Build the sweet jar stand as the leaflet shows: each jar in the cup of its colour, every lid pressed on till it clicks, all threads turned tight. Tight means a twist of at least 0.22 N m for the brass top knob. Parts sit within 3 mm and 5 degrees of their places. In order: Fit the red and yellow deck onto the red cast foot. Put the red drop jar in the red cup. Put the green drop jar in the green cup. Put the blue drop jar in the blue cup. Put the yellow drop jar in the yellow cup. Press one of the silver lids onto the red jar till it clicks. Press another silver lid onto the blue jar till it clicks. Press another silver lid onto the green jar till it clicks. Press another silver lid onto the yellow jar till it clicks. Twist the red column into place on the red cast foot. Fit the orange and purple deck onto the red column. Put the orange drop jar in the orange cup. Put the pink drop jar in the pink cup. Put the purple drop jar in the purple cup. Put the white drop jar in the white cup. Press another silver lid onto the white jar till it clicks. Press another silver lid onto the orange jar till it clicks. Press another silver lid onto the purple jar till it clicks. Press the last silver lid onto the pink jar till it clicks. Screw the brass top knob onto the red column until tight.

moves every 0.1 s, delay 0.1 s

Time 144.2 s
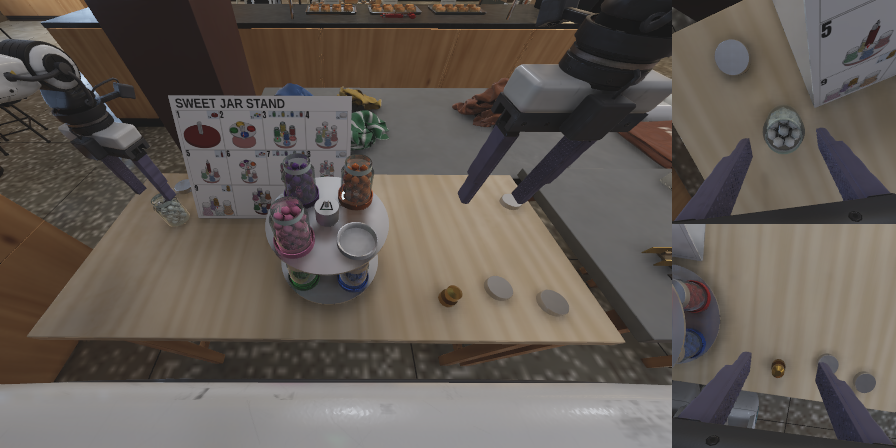C552 R565566314500600503600500500076e625514270 L391598350500600500597500475076e381522276 E500553

R512529498
R505520499
R501510499500500500500
R500503500
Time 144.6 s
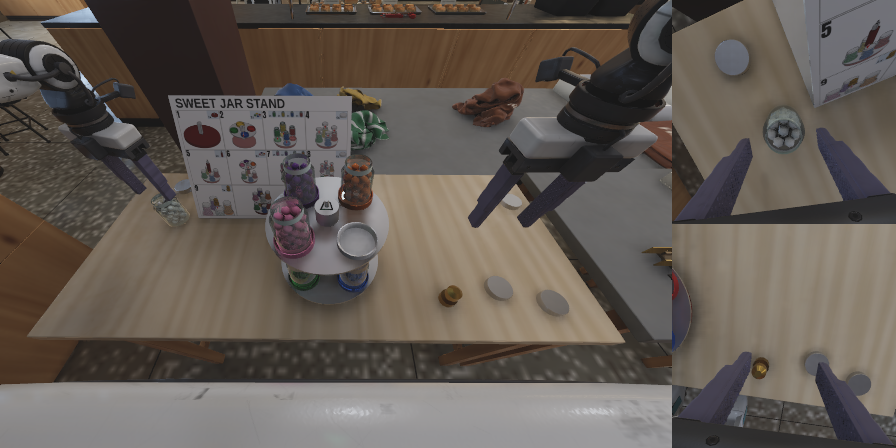C552 R572578313500600500600500501076e629521265 L391598350500600500597500475076e381522276 E500553

hold
hold
L500510500
L500520500
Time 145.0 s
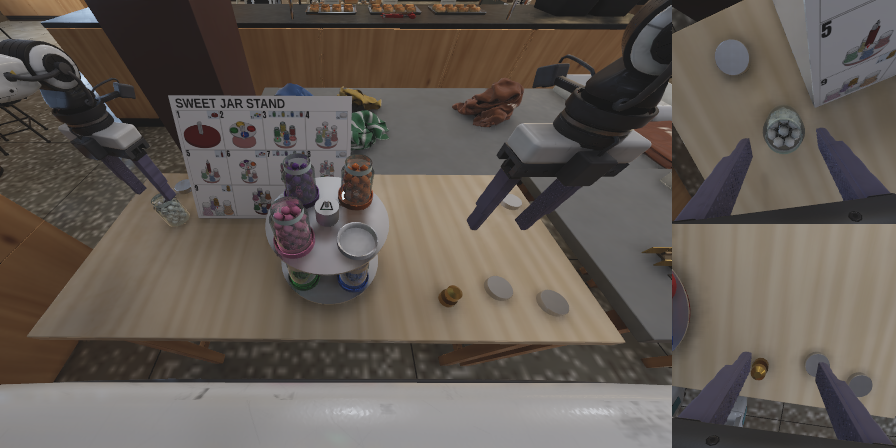C552 R572579313500600500600500501076e629521265 L391599350500600500597500475076e381522276 E500553

L500528501
L501531501
L501529501
L500522501
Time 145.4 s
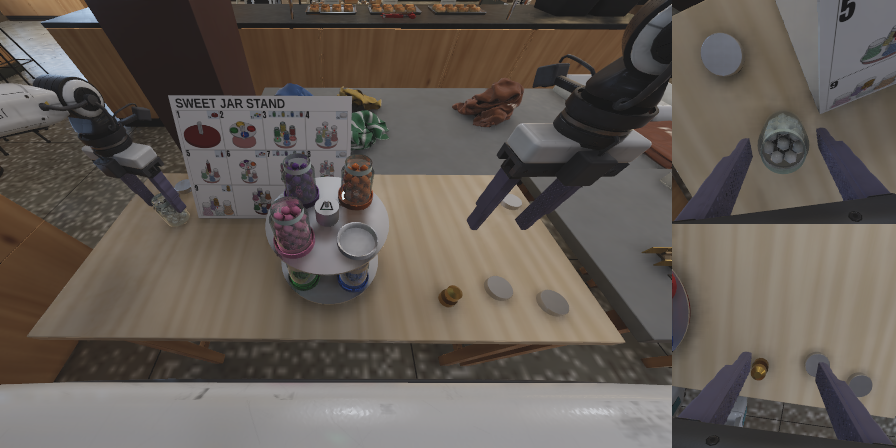C552 R572579313500600500600500501076e629521265 L391611350500600500597500475076e381526278 E500553

L499512501
hold
hold
L501499500500500500460
L500499500500500500460
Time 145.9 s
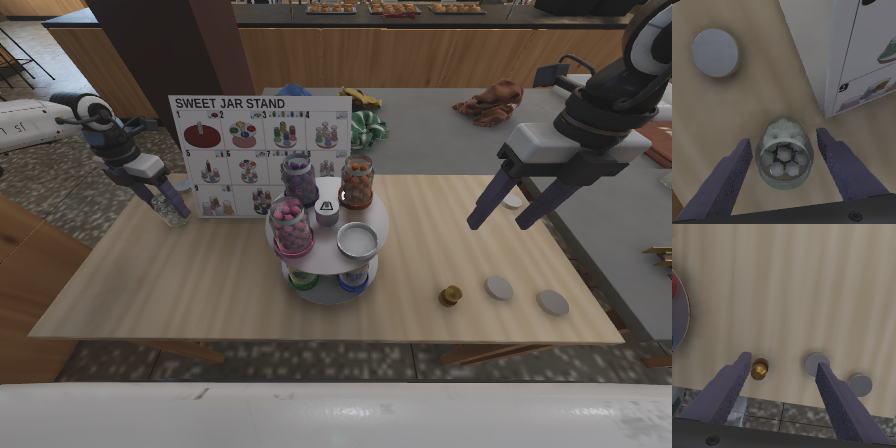C552 R572579313500600500600500501076e629521265 L391616351500600500597500475076e382529279 E500553

L500500500500500500460
hold
L500500500500500500460
L500500500500500500490
L500500500500500500490
L500500500500500500490
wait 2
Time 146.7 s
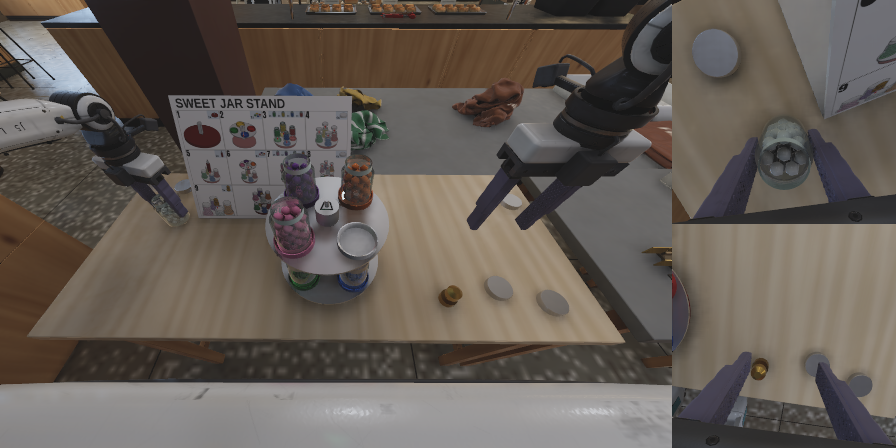C552 R572579313500600500600500501076e629521265 L391615351500600500597500475057e382529279 E500553

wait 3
L500491500
L501480500
L503465499
L507454497
L517447493500499500500e499476494
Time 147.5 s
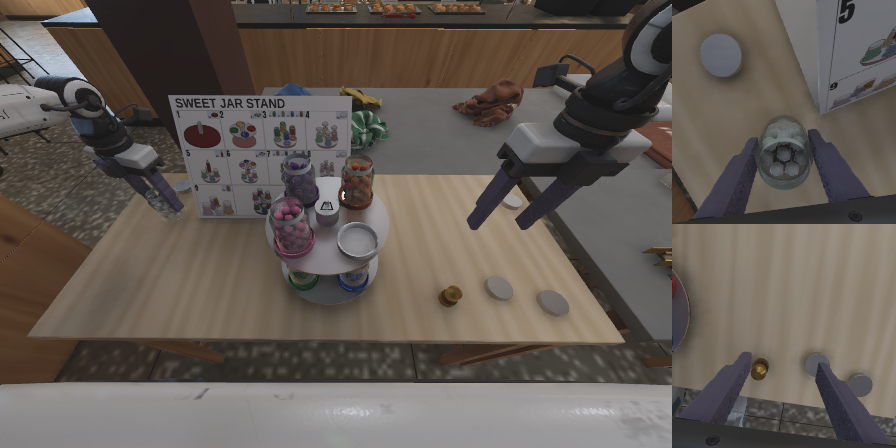C552 R572579313500600500600500501076e630521265 L391607350500600500597500475057e381526277 E500553

L528446489500498500500
L540452484500497500500
L548461480499497500500
L553467479499497500500
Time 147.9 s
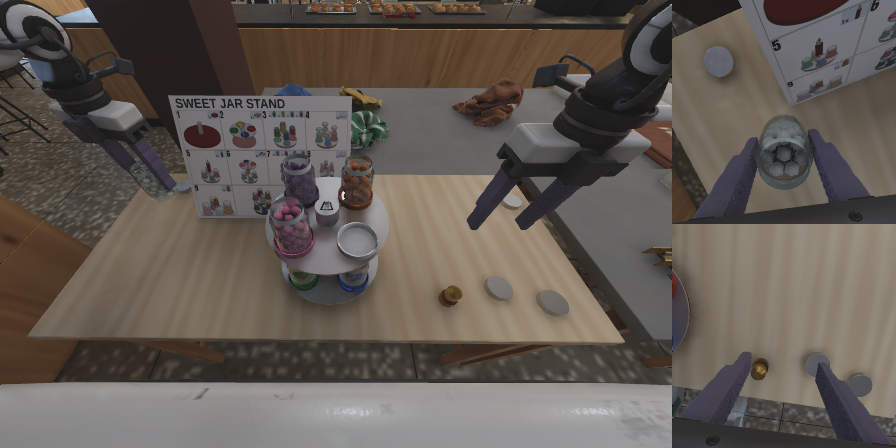C552 R572579313500600500600500501076e629521265 L403585346500600501597500477057e380516274 E500553

L555470479499497500500
L555470478499496499500e513480506
Re500496499 L555470478499496499500e516478507
L556470478500497499500e519479510
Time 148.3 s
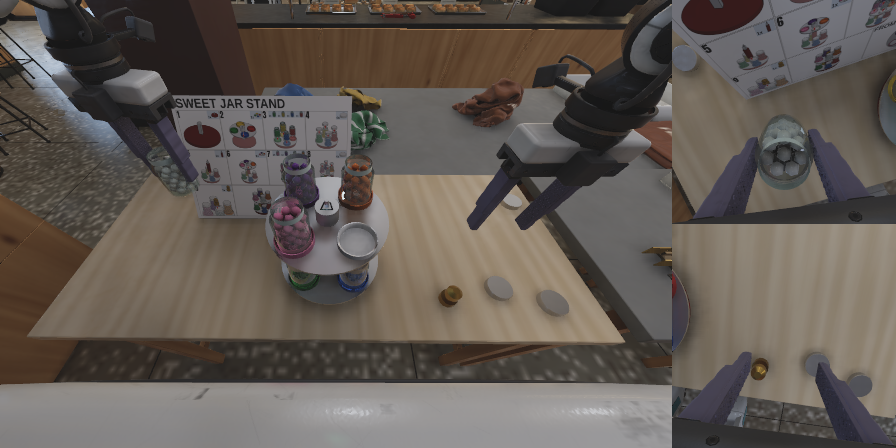C552 R572579313500600500600500501076e629521265 L426571336499600500598501483057e384508275 E500553

L556471478500497499500e522478511
L555471478499496500500e526477511
L555471479499496500500e530476511
L556470479500497499500e533476509
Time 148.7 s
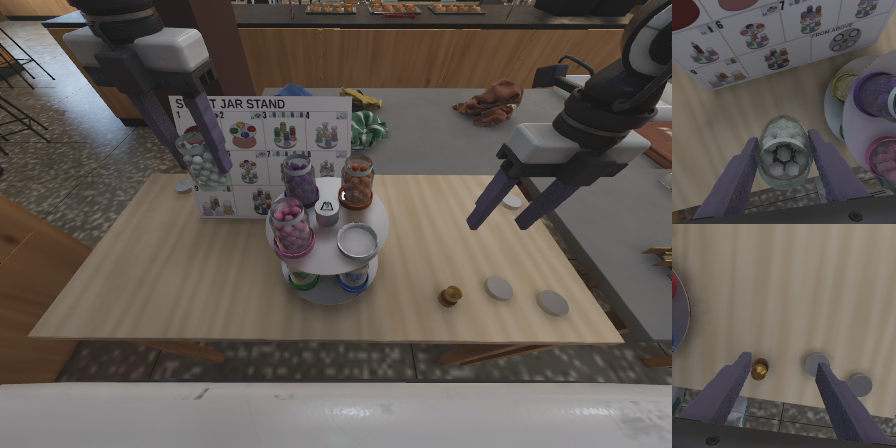C552 R572579313500600500600500501076e629520265 L450558327499600500599501488057e393499279 E500553

L555470478500497499500e535476508
L555470478500497499500e538476506
L555471479500497499500e541477504
L556476478500496499500e544480503
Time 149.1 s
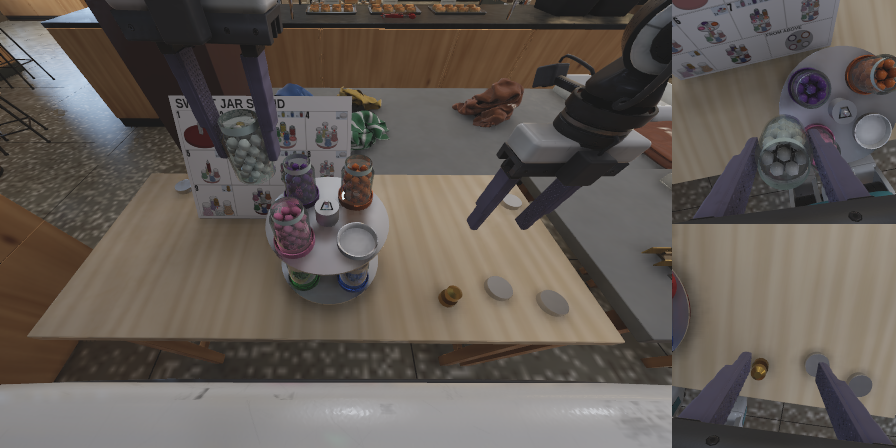C552 R572579313500600500600500501076e629520265 L475545318499600500600501493057e409488283 E500553

L556482478500496500500e545483502
L550495480500497500500e540489502
L543511483500498499500e532495503
L533530488500498499500
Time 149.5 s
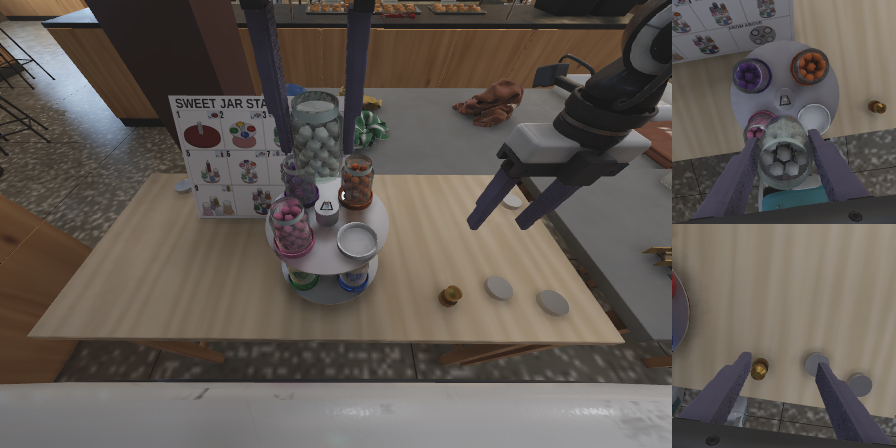C552 R572579313500600500600500501076e629520265 L498538308499600500600501498057e428480284 E500553

L524544491
L514549495
L505546498
L501535499
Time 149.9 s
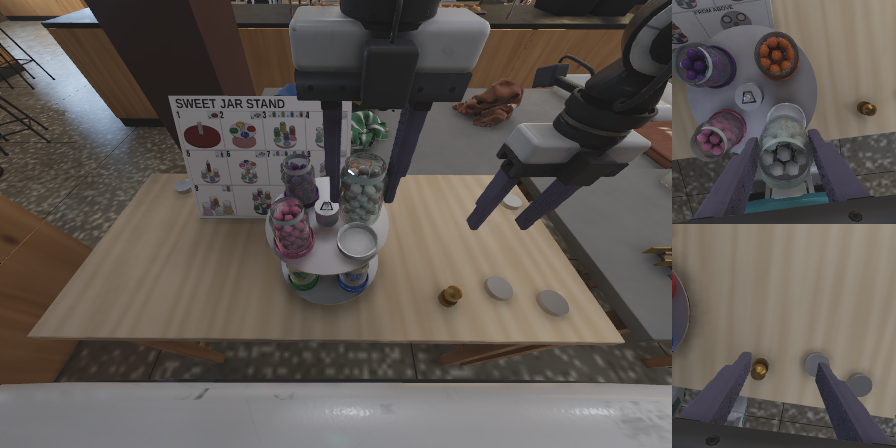C552 R572579313500600500600500501076e629520264 L510555304499600500600501500057e437483288 E500553

L500523500
L500510500
L499503500
hold
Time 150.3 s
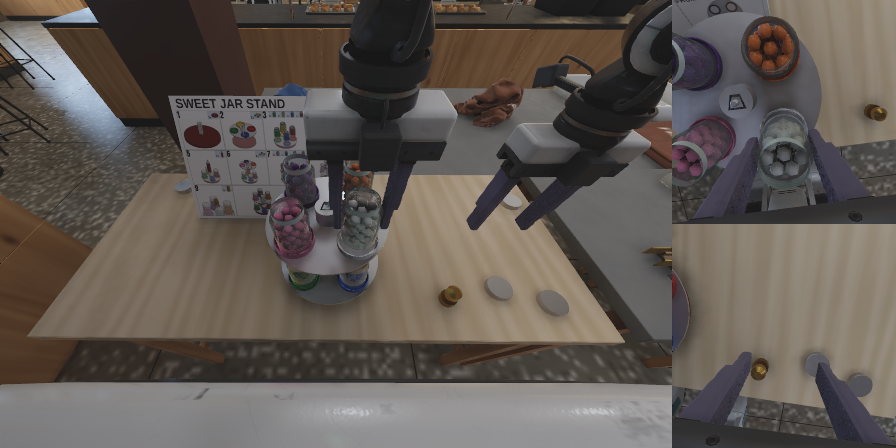C552 R572579313500600500600500501076e629520264 L510566304500600500600500500057e437487291 E500553

hold
hold
hold
L500505500
L500511500
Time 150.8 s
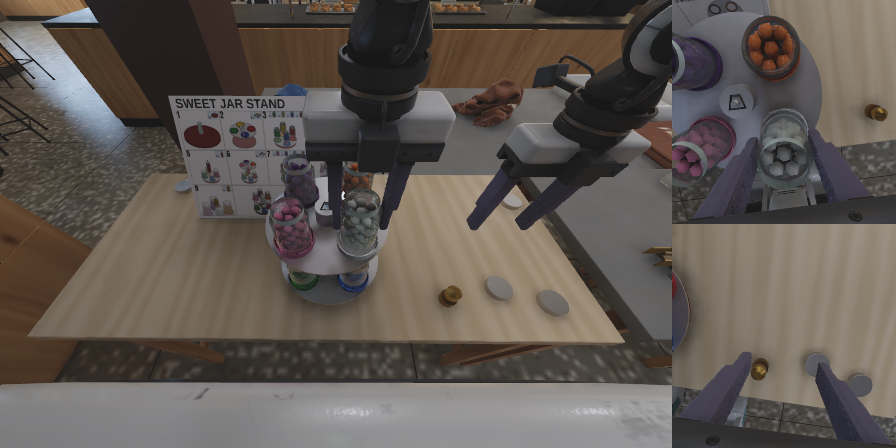C552 R572579313500600500600500501076e629520265 L510567304500600500600500500057e437487291 E500553

L500513499
L500510500
L500506500
hold
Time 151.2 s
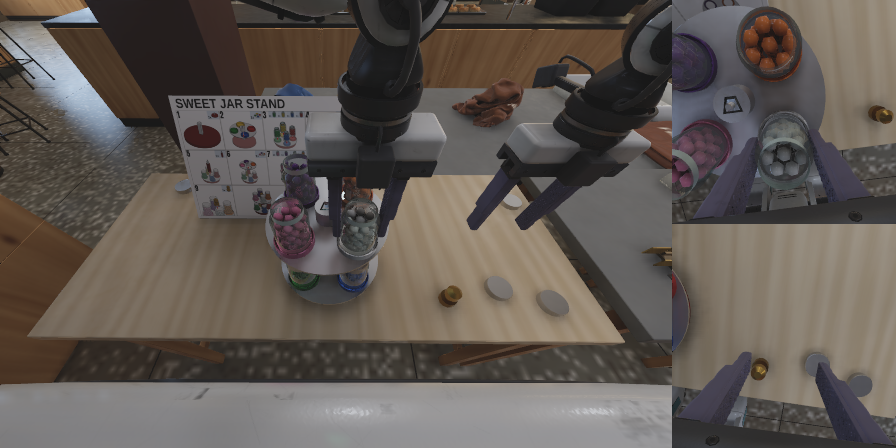C552 R572579313500600500600500501076e629520265 L510572304500600500600500500057e438489292 E500553

hold
L500500500
hold
hold
hold
L500499500
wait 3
L500500500500500500515
hold
hold
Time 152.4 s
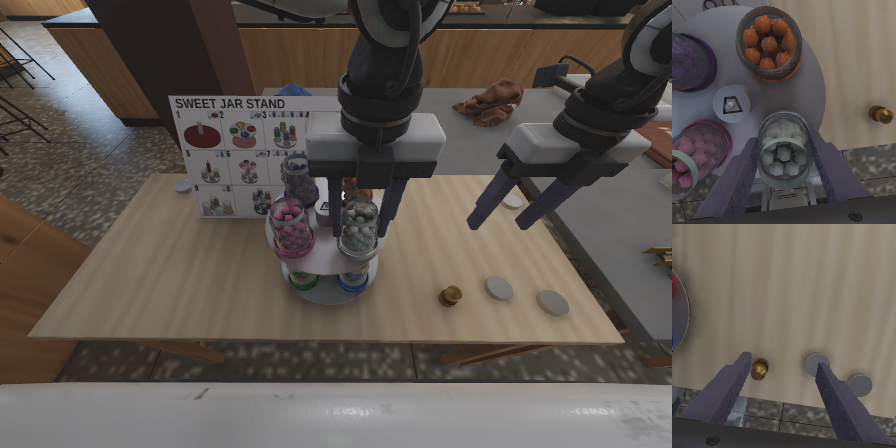C552 R572579313500600500600500501076e629520264 L510572304500600500600500500057e438489292 E500553

hold
R501502499 L500498500
R505508497 L500491500
R511516493 L500481500
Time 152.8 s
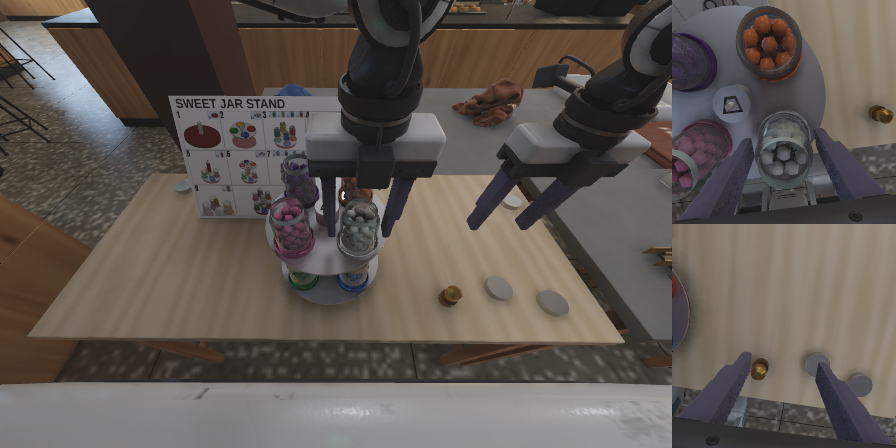C552 R572579313500600500600500501076e630520264 L510571304500600500600500500072e438489292 E500553

R519527488 L498467500500499500500
R525536484500500500497 L494456500500499500504
R530543480 L485454501500500500500
R531547480 L474459502
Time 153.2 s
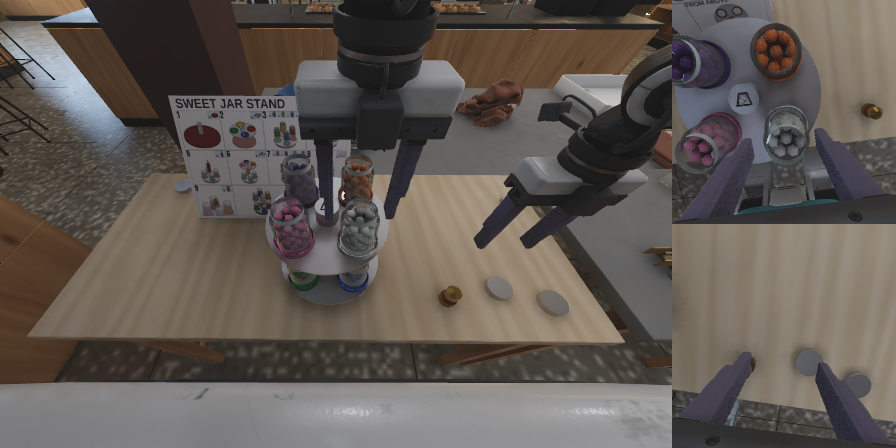C552 R580591308500600500600500501076e634526256 L509558304500600500600500501072e435485289 E500553

R526546484 L460471504
R519541488 L449485505
R510531494 L442499506
R503520498 L438509506e447513485
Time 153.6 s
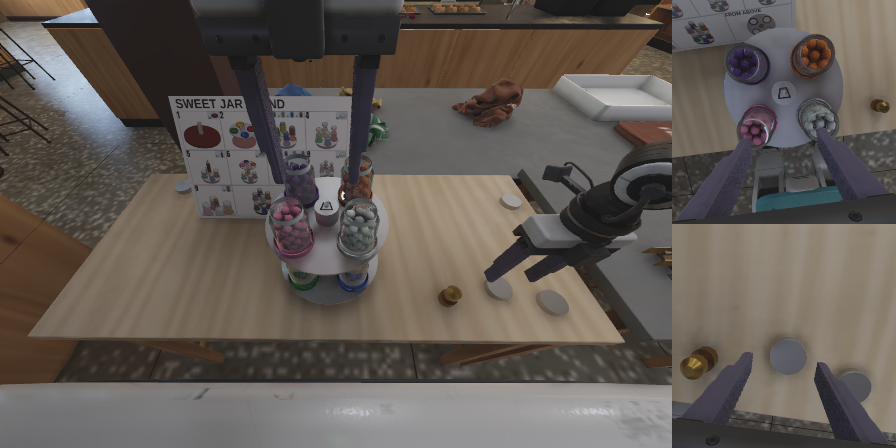C552 R592611301500600500600500501073e638533243 L492545305500600500600500501076e420483284 E500553

R500509500 L436514506e448517482
R500502500 L437514506e451521480
L437514506e454524479
L437514506e457526476
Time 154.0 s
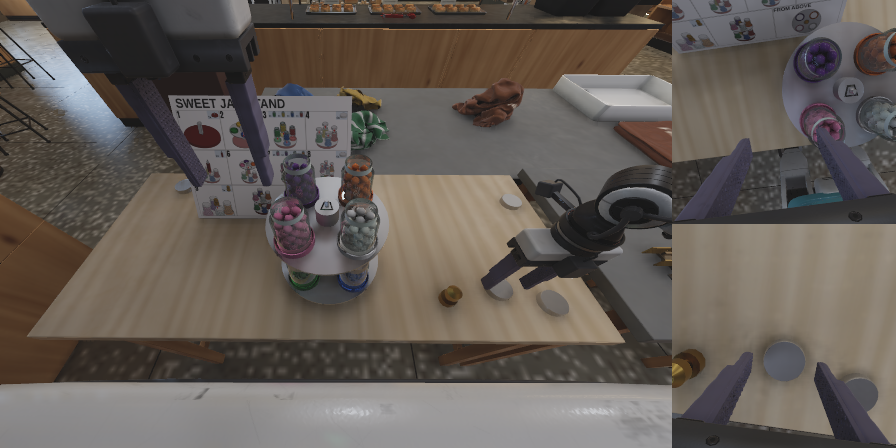C552 R592616300500600500600500501073e638534242 L465549308501600500600499501076e397490276 E500553

L437516506e461528474
L439519506e466529474
R500500500 L445527505e472530477
L455535504e477529479
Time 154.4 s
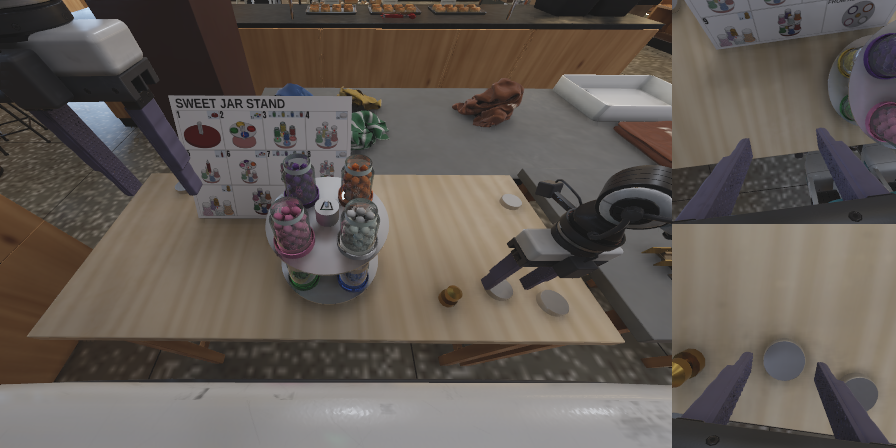C552 R592616300500600500600500501073e638534242 L438557310501600500600499501076e379503264 E500553

L469541503e484526486
L482541503e490520492
L491533502e495512496
L497521500
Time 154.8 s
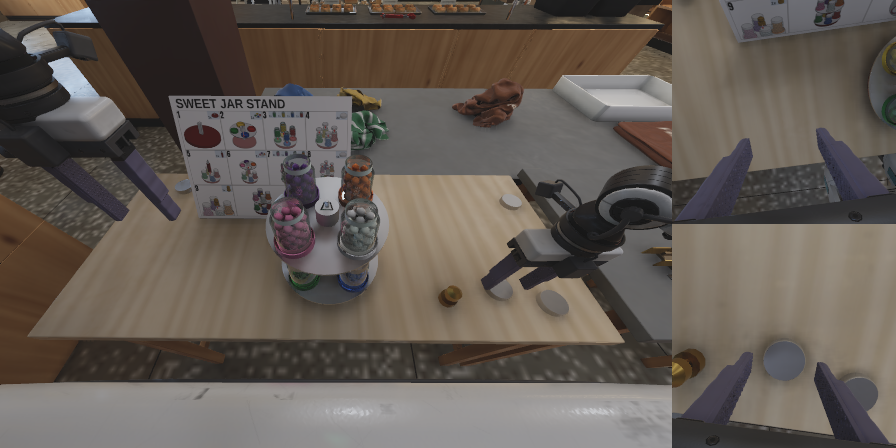C552 R592616300500600500600500501073e638534242 L423574311500600500600500501076e372515257 E500553

L500509500
hold
hold
L500500500
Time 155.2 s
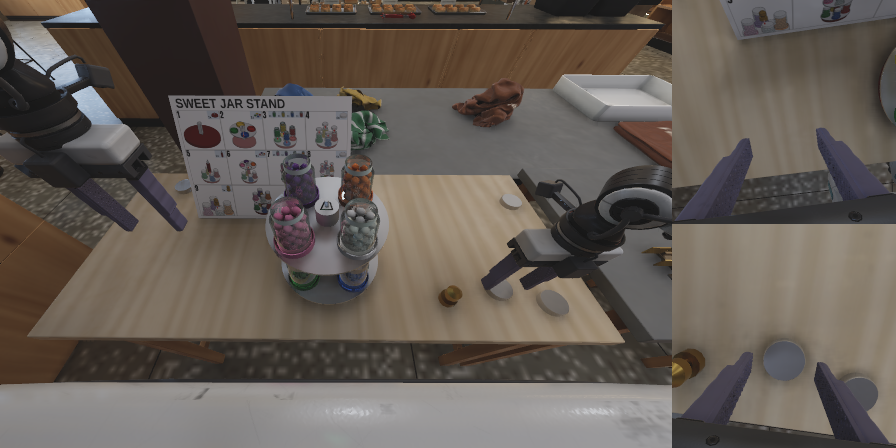C552 R592616300500600500600500501073e638534242 L422579311500600500600500501076e371516257 E500553

hold
R500501500
R500507500
R500514501
R501515501
R500513501
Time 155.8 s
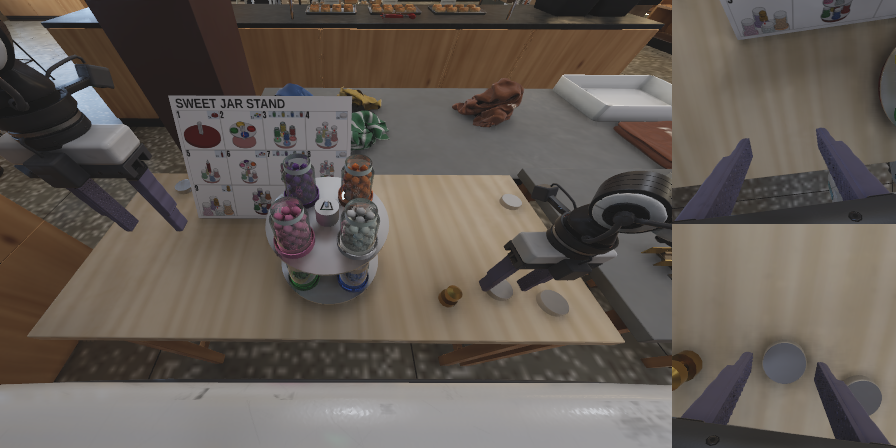C552 R592619300500600500600500501073e638534243 L422579311500600500600500501076e371516257 E500553

R500507500
R500502500
hold
R500500500500500500460
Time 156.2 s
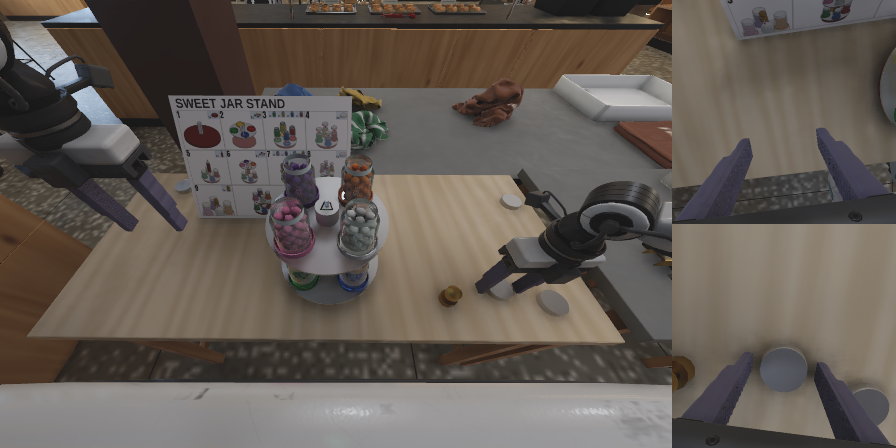C552 R592622300500600500600500501073e638535244 L422579311500600500600500501076e371516257 E500553

R500500500500500500460
R500500500500500500460
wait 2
R500500500500500500460
R500500500500500500490
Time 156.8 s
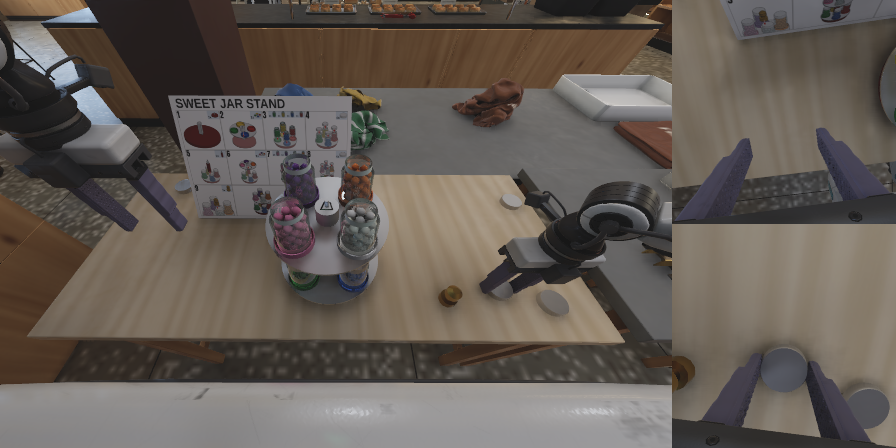C552 R592622300500600500600500501053e638535244 L422579311500600500600500501076e371516257 E500553

R500500500500500500490
R500500500500500500490
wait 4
R500490500
R500479500
R498464500
R495452500
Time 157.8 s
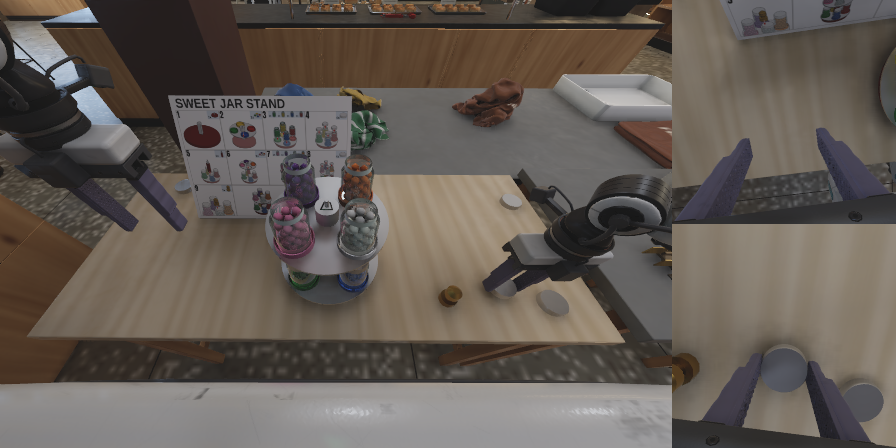C552 R592618301500600501600500501053e638534243 L422579311500600500600500501076e371516257 E500553

R487444501
R477441501e495484518
R467443502e492477530
R458448502
